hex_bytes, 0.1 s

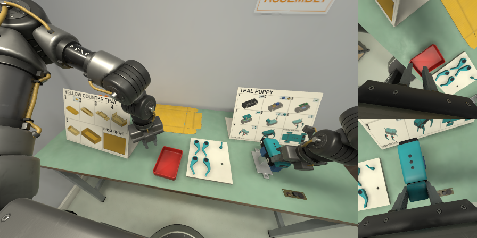R 409 464 255, 6 94 34, 99 0 -17, 43. L -115 423 305, -1 100 6, 90 -2 44, 25. Base. Camera 606, 0 68 73, 100 0 0

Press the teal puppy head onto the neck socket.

7FB800810800800800B37800800800800800800C4B800800800
